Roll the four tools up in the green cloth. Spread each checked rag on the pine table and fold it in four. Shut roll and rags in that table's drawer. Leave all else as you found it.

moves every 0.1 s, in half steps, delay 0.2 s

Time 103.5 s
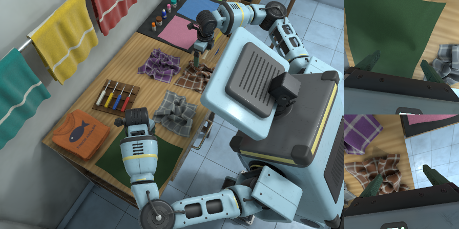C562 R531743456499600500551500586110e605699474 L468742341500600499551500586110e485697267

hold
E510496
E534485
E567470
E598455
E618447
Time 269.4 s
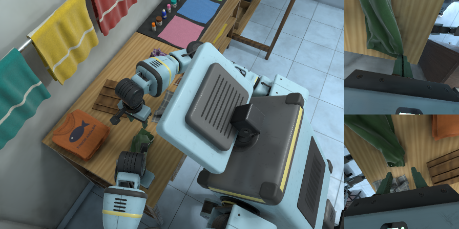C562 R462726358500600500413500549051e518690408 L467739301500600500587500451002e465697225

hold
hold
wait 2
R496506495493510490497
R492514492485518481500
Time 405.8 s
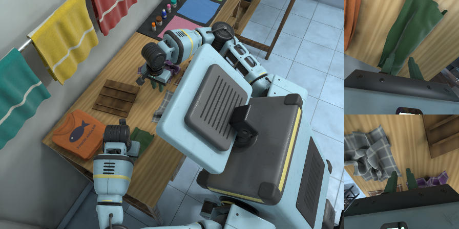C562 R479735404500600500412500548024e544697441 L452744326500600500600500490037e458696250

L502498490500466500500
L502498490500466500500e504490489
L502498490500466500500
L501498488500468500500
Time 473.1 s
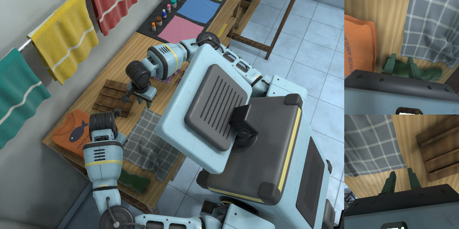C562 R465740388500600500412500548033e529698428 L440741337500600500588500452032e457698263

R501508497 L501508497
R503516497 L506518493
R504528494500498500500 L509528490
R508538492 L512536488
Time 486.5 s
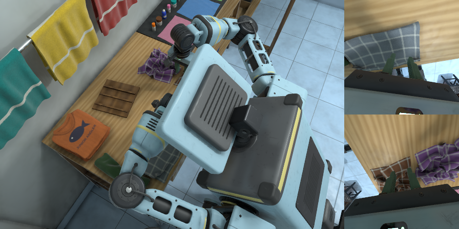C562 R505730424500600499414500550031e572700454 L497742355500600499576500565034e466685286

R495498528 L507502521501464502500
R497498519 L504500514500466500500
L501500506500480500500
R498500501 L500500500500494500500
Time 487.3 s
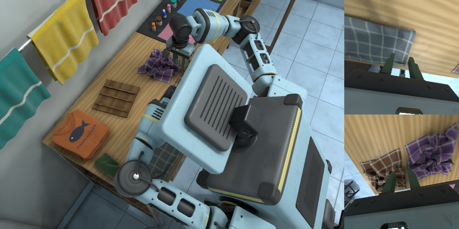C562 R504729433500600500414500550031e573700454 L499742361500600500551500586037e468684291

L507534506500500500496e500512511
L509538505e500512509
L510534502500500500496e500512509
L512528501e498512505
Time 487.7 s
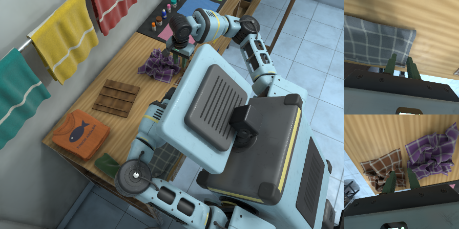C562 R504729433500600500414500550031e573700454 L500749362500600500550500586028e468686293

L515516495502500499496e500508504
L517506490e499500498
L520502487500500500496e502494499
L524502485
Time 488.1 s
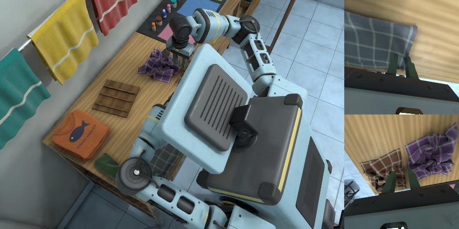C562 R504729433500600500414500550031e573700454 L503753361500600500550500586020e468688293

L523502488
L519500489500500500497
L514502492
L508504494
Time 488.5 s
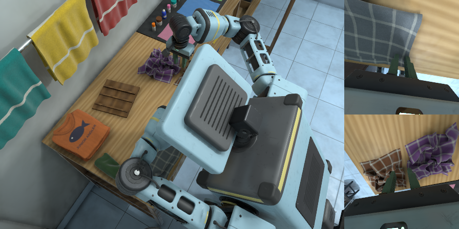C562 R504729433500600500414500550031e573700454 L508753358500600500550500586013e468687294

L505504498
L505504498
L505504498
L505500496
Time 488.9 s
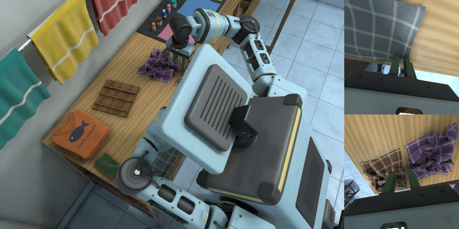C562 R504729433500600500414500550031e573700454 L510754357500600500550500586013e468687294

L501492497
L498482496
L497468497
L496460495
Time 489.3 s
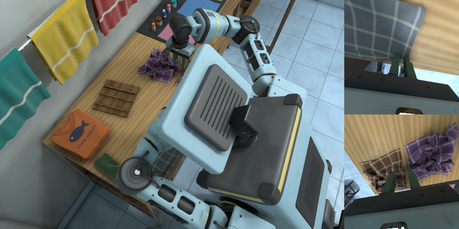C562 R504729433500600500414500550031e573701454 L510753357500600500550500586013e468686293

L495464498
L497474497
L497486499
hold
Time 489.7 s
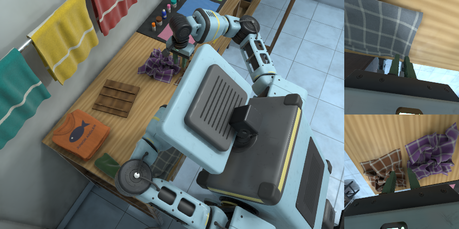C562 R504729433500600500414500550031e573700454 L510745356500600500550500586013e468683291

L500500500
hold
L499500498
L491500491
L478500479500500500503e490496472
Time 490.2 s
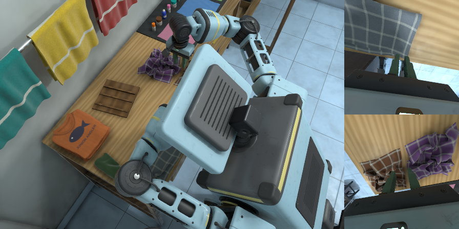C562 R504729433500600500414500550031e573700454 L509744356500600500550500586013e468683291

L460500463e483496451
L445498450500500500496
L432500436
L424500429
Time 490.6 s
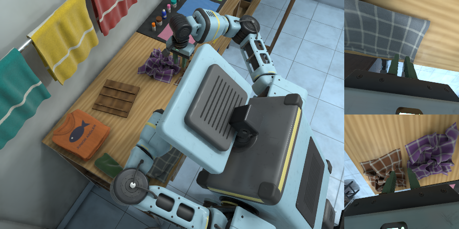C562 R504729433500600500414500550031e573700454 L499744346500600500551500586016e465683281

R500500500 L421498426
L421498426e489514402
L426500428498500501497e496512408
L436498434e501512419
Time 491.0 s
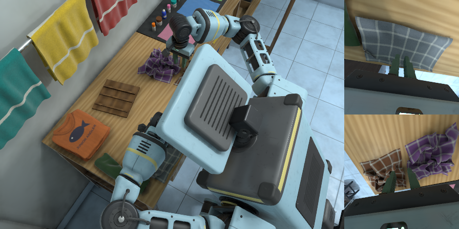C562 R504729433500600500414500550031e573700454 L484744332500600500551500586013e460687259

L450500448e504508435
L463504462e504510455
L478516475
L488532483
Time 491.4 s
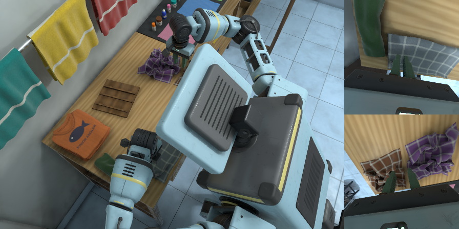C562 R504729433500600500414500550031e573700454 L473744320500600500551500586009e461689244

L493540490500500500503
L497540493500500500503
L501526493500500500497
L505510491
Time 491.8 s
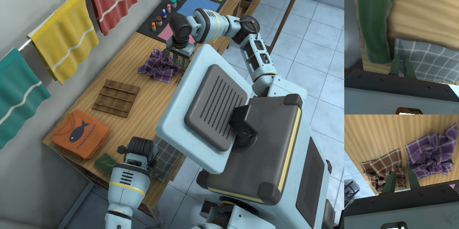C562 R504729433500600500414500550031e573700454 L471752317500600500551500586008e460694241

L510502489
L516500486500500500497
L520500487
L524500485500500500507
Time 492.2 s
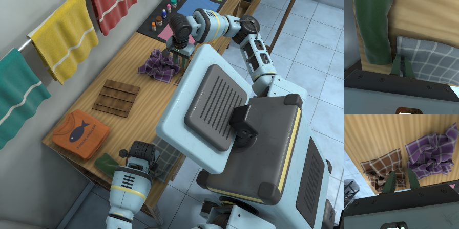C562 R504729433500600500414500550031e573700454 L474753314500600500551500586001e460695239

L523500483e505494487
L523500483e506490489
L520502487
L517502488
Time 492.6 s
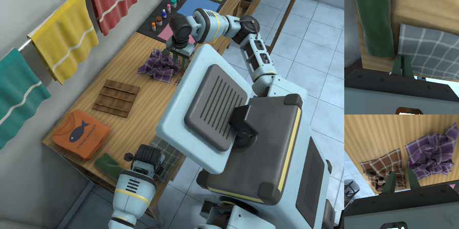C562 R504729433500600500414500550031e573700454 L478753311500600500551500586006e461694236

L511502491
L508504494
L506504495
L505500496
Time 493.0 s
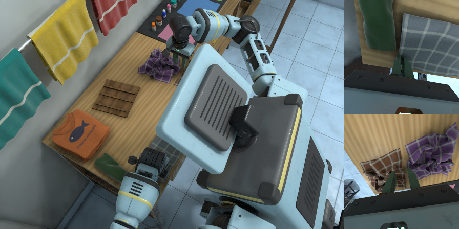C562 R504729433500600500414500550031e573700454 L481754309500600500551500586006e462694235

L504486498
L503470501
L502460504
L500462504
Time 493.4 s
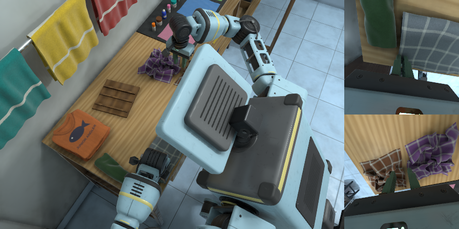C562 R504729433500600500414500550031e573700454 L482751309500600500551500586006e462692235

L498476501
L500492500
hold
hold
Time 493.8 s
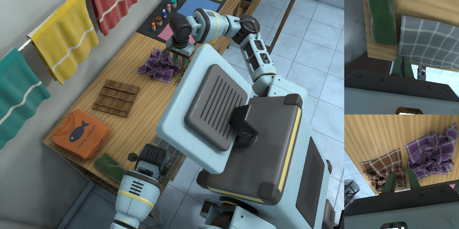C562 R504729433500600500414500550031e573700454 L482745309500600500551500586006e463690235

L505500511500500500504
L509500525500500500508
L515502544
L521502561500500500504e490484572
L528500577e493478587
